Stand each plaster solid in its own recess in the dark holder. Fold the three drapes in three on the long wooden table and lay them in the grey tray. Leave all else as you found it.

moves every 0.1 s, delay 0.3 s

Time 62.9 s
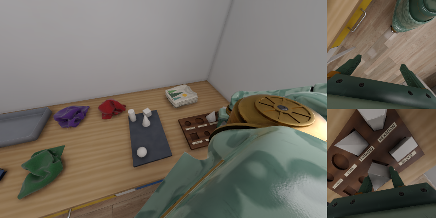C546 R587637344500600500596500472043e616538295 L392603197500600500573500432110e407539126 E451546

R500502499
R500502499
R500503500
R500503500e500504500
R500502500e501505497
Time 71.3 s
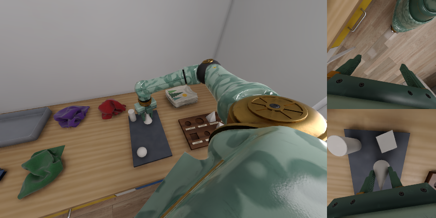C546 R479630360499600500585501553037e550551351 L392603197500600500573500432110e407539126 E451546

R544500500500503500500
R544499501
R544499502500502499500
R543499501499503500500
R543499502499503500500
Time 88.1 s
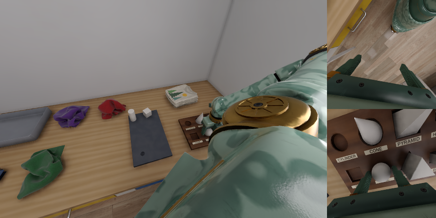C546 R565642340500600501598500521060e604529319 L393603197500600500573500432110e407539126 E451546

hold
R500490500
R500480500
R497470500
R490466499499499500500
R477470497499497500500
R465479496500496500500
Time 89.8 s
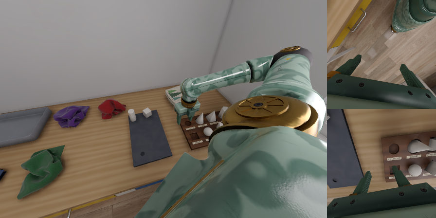C546 R524620346500600500593500537060e590539334 L393603197500600500573500432110e407539126 E451546

R455498514500495500500
R456499514501495500500
R456499513501495500500e459512515
R456499513501496500500
R455499514501496501500
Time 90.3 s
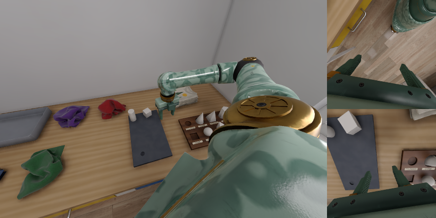C546 R500619354500600499589500545060e571550345 L393603197500600500573500432110e407539126 E451546

R455499514500495501500
R456499514500495500500
R456499514501495500500
R456500514501495501500
R456501513501495501500
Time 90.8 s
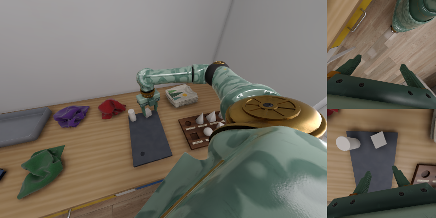C546 R477618361500600499585500552060e547555350 L393603197500600500573500432110e407539126 E451546

R462504512
R468506510
R477507508
R484506506
R492503504
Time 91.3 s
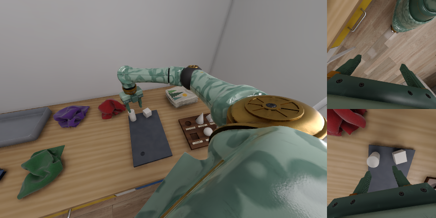C546 R456620367500600499582500558060e525558348 L393603197500600500573500432110e407539126 E451546

hold
hold
R501500500500500500500
hold
hold
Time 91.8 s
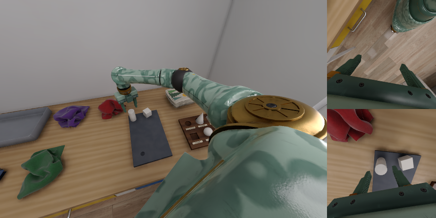C546 R451621369500600500582500558060e520559347 L393603197500600500573500432110e407539126 E451546

R500504498
R501508497
R501514497
R500518498
R500520498
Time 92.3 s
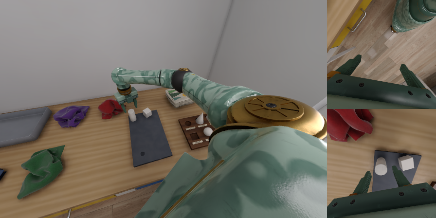C546 R451623368500600499582500558060e519560347 L393603197500600500573500432110e407539126 E451546

R500520499501500500500
R501518500
R501515499
R500511500
R500508500
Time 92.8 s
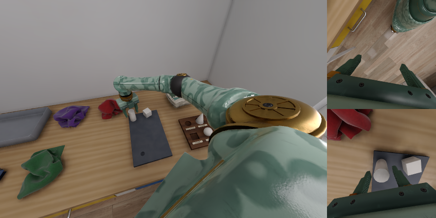C546 R451633368500600500582500558060e518565345 L393603197500600500573500432110e407539126 E451546

hold
hold
hold
R500499500500500500469
hold
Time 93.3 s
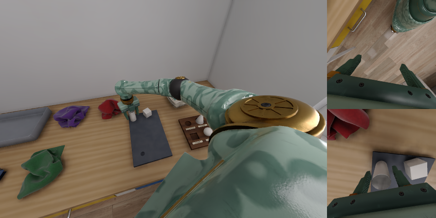C546 R451637368500600500582500558060e518567344 L393603197500600500573500432110e407539126 E451546

hold
hold
hold
R501500500
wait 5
R501501500
hold
hold
R502491500
R503481499
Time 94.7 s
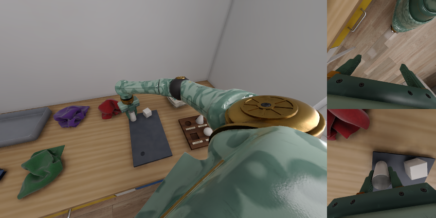C546 R451637368500600500582500558038e518567344 L393603197500600500573500432110e407539126 E451546

R508472495
R518471489
R528479484
R536489480499502500500
R541496479
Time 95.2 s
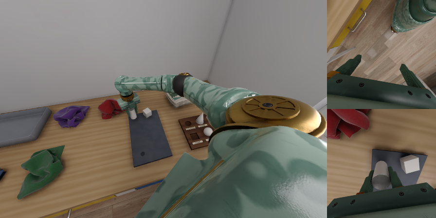C546 R455627366500600501582500558038e524562347 L393603197500600500573500432110e407539126 E451546

R543498482499503500500
R545500488
R547500494499503499500
R547500499499503499500
R547500500499503500500
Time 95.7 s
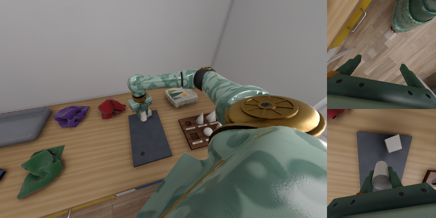C546 R475624357499600501584500555038e547559350 L393603197500600500573500432110e407539126 E451546

R548500501
R548499501500502500500
R547500501500503499500
R547500501499503499500
R547499501499502500500
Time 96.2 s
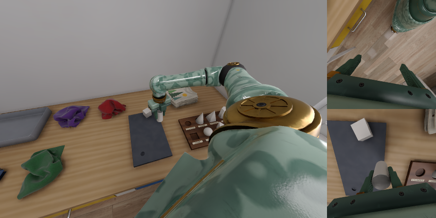C546 R500624357499600501586500551038e570552345 L393603197500600500573500432110e407539126 E451546

R547499501500502500500
R547500501500503500500
R545501502500503500500
R540503501
R532505501500501499500
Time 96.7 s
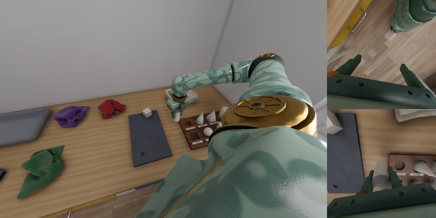C546 R525625358500600500588500547038e588541336 L393603197500600500573500432110e407539126 E451546

R522507501
R514508500
R506505500
hold
R500500500
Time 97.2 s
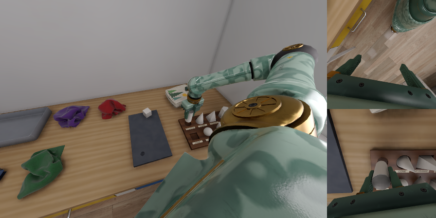C546 R540628358500600500589500545038e594534331 L393603197500600500573500432110e407539126 E451546

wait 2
R499501499
R499503499
R499505499500500501500
R500505499
R500504500
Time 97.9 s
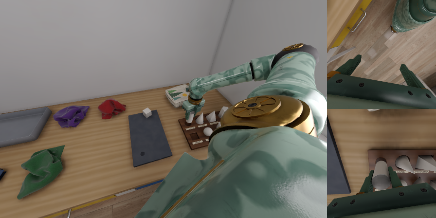C546 R540629358500600500589500545038e594535331 L393603197500600500573500432110e407539126 E451546

R500504500
R500504500
R501504500
R500504500
R500504499
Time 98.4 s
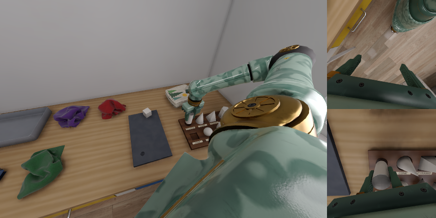C546 R540632358499600500589500545038e593536332 L393603197500600500573500432110e407539126 E451546

R500503499
R500502500
R500502500
R500502500
R500502500
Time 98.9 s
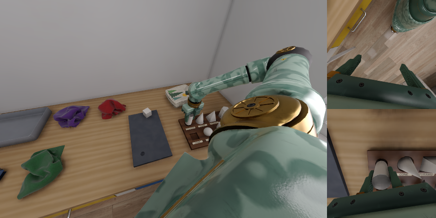C546 R540634358500600500589500545038e593537332 L393603197500600500573500432110e407539126 E451546

R500502500
R500502500
R500502500
R500502499
R501502499
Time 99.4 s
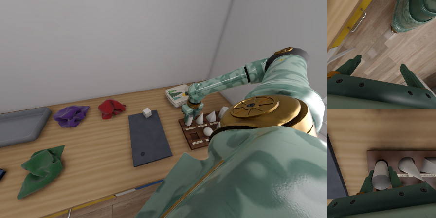C546 R540635358500600500589500545038e592537333 L393603197500600500573500432110e407539126 E451546

R501502500
R500499500
hold
R500499499
hold
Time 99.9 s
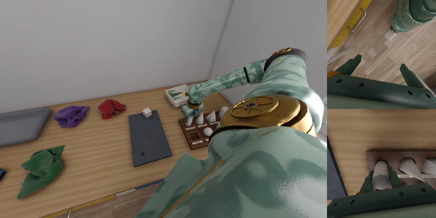C546 R540636358499600501589500545038e592538333 L393603197500600500573500432110e407539126 E451546

hold
hold
R500500500499500500517
hold
R500500500
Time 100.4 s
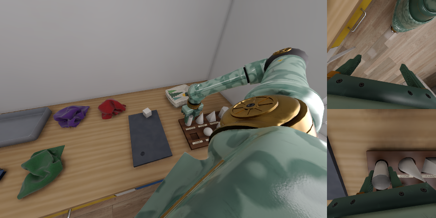C546 R540636358499600500589500545038e592538333 L393603197500600500573500432110e407539126 E451546

hold
hold
hold
R500490500
R500480500
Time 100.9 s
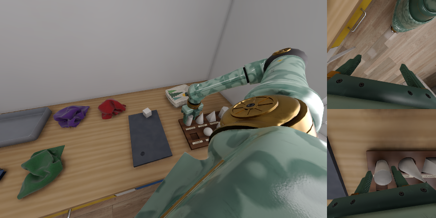C546 R540636358499600500589501545055e592538333 L393603197500600500573500432110e407539126 E451546

R498469501
R491466502
R479473505500498500500
R467484508500495500500
R459493511500494500500
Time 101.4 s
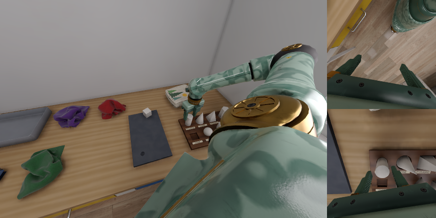C546 R538625359499600500589501545055e594534331 L393603197500600500573500432110e407539126 E451546

R456498512500495499503
R455502513501495500500
R455504514501495500503
R456505513501495500500
R456505513500495500500
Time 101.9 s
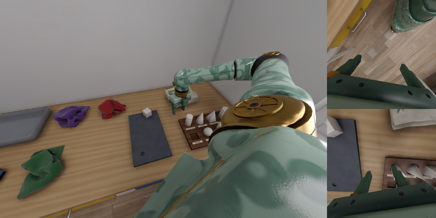C546 R518621364500600500585500553058e582545340 L393603197500600500573500432110e407539126 E451546

R456505514500494500500e459517513
R456505514501494500503
R456506514501495500500
R458508513501496500500
R463509512501497501500
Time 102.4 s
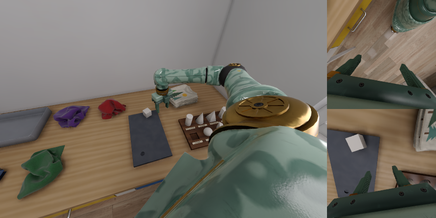C546 R494624372500600499579500561063e561556348 L392603197500600500573500432110e407539126 E451546

R470511509
R478510507
R485508505501500500500
R492504503
hold
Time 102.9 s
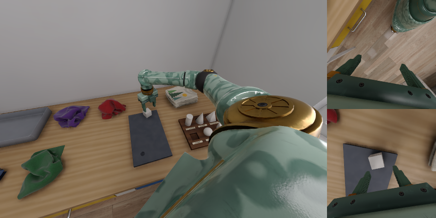C546 R476629377500600499576500564063e542563349 L393603197500600500573500432110e407539126 E451546

hold
hold
R499503501
R498507501
R497512501
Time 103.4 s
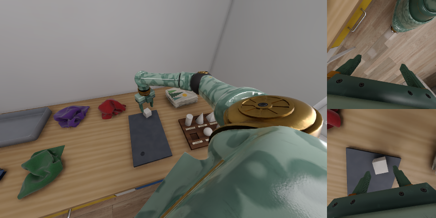C546 R474630378500600500577500564063e539564348 L392603197500600500573500432110e407539126 E451546

R497515501
R498518500
R500517500
R500513500
R500508500
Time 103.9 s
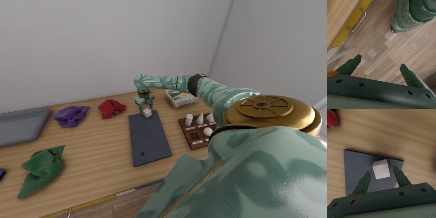C546 R473637378500600500577500564063e536567347 L393603197500600500573500432110e407539126 E451546

hold
hold
R501499500500501501470
hold
R500500500500500500500
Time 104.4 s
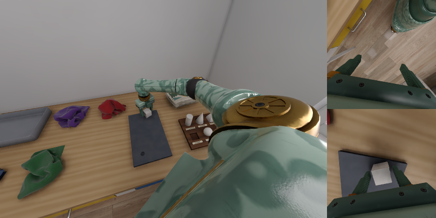C546 R473641378500600500577500564063e535568346 L393603197500600500573500432110e407539126 E451546

hold
hold
hold
R501491499
R503482497
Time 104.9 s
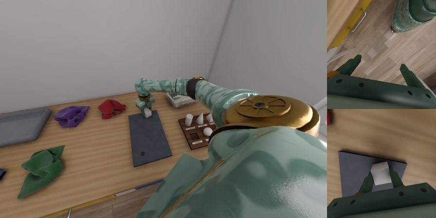C546 R473641378500600500577500564041e535568347 L393603197500600500573500432110e407539126 E451546

R509476491
R517477483500501500500
R524483475500504500500
R529492470499506500500
R531498468499507500500
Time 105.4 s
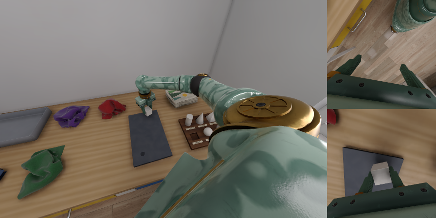C546 R476632375499600501577500564041e543564348 L393603197500600500573500432110e407539126 E451546

R532499467499507500500
R532500466499508500500
R532500467499508499500
R533500468499507499500
R534500469499507500500
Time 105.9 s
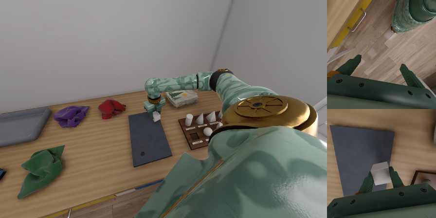C546 R492630359499600501584500554041e562559347 L393603197500600500573500432110e407539126 E451546

R536500472499507500500
R538499475499507500500
R539499477499508500500
R539500477500508500500
R539500480500507500500
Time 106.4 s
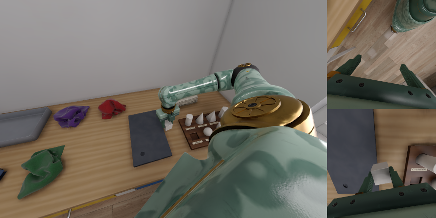C546 R510630344500600501591500542041e578551342 L392603197500600500573500432110e407539126 E451546

R540498485499507500500
R542497492499507500500
R543498498500507500500
R538500501500505499500e519477480
R531502502499503499500e514484484
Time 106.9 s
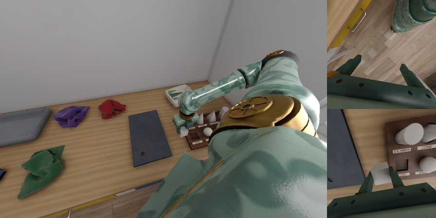C546 R531630335499600501595501530041e592536333 L392603197500600500573500432110e407539126 E451546

R521505502e507491491
R514507501e502494497
R506505501
hold
R500499500
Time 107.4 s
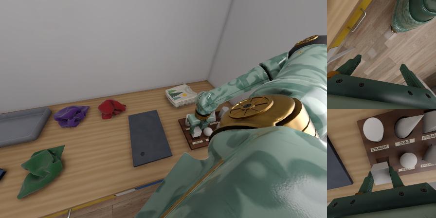C546 R545632335500600500597500525041e598528326 L393603197500600500573500432110e407539126 E451546

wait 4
R499500500
hold
hold
hold
R500500500
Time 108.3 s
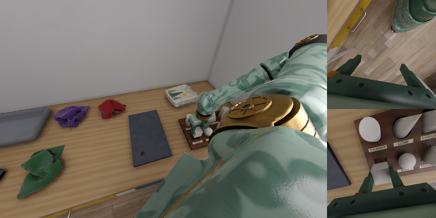C546 R545632336500600500597500525041e598528326 L393603197500600500573500432110e407539126 E451546

R500502500501501500500
R500504500
R499505500500501501500
R499505500
R500504500
R500504500
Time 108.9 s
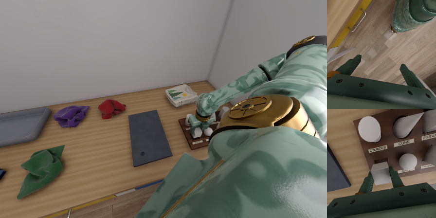C546 R545634336500600501597500523041e597529327 L393603197500600500573500432110e407539126 E451546

R500505500
R500505500
R500504500
R500503499
R500502499
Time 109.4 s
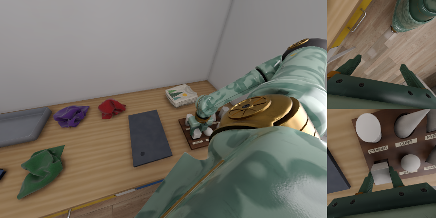C546 R545636336499600501597501523041e596531328 L393603197500600500573500432110e407539126 E451546

R500502500
R500502500
R501502500
R501502500
R500502500
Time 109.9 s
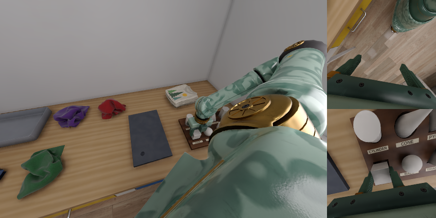C546 R545638336499600501597501523041e596532329 L393603197500600500573500432110e407539126 E451546

R500503500
R500503500
R500502500
R500502500
R500502499
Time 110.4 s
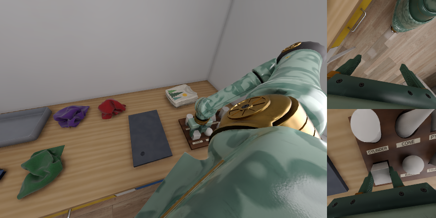C546 R545640336499600501597501523041e595533329 L393603197500600500573500432110e407539126 E451546

R500499500
hold
hold
R500500499
hold
hold
